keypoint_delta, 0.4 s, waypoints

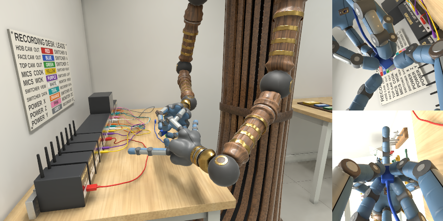R -10 269 731, -42 18 -89, 70 69 -19, 19, tips 0 -19 179, 19 -1 179, 0 20 179, -19 1 180. L -15 272 701, -56 -6 82, 8 99 14, 32, tips 0 26 163, 145 0 158, 0 -26 163, -146 0 158. Base. Camera 436, -1 25 97, 100 3 0

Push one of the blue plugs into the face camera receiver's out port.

R479499491495536513469521524t500504498i493501497m500494497r507500497 L528477447501549487483542498t500500499i500500500m500500499r500500500 B500499500
